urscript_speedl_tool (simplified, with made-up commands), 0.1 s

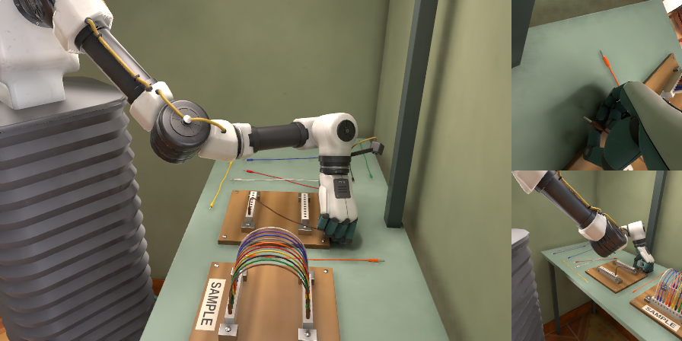R 158 523 761, -21 96 20, 24 25 -94, 8, tips 18 30 106, 18 64 107, 6 43 74, -10 40 66, -21 39 60. Base. Camera 513, 0 44 90, 100 1 0

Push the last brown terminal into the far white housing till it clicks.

speedl(in_tool([0.000, 0.000, 0.000, 0.00, 0.00, 0.00]), a=5)
rq_move(250)
set_thumb([0.000, 0.020, 0.000])
set_index([0.005, -0.025, -0.001])
set_middle([0.000, 0.000, 0.000])
set_ring([0.000, 0.000, 0.000])
set_little([0.000, 0.000, 0.000])
set_base([0.000, 0.000, 0.00])
